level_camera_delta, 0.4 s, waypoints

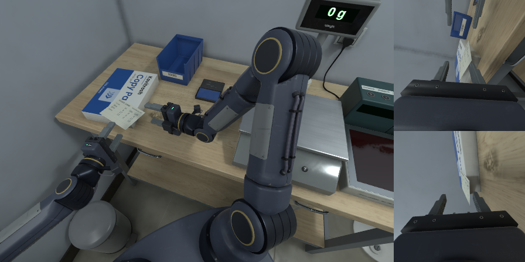R -164 512 460, -89 16 43, 12 99 -11, 65. L -279 515 381, 18 10 98, 12 98 -13, 50. Camera 606, 0 80 60, 100 0 0

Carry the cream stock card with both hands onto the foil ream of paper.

R520488491500500500500 L495475525480495502469
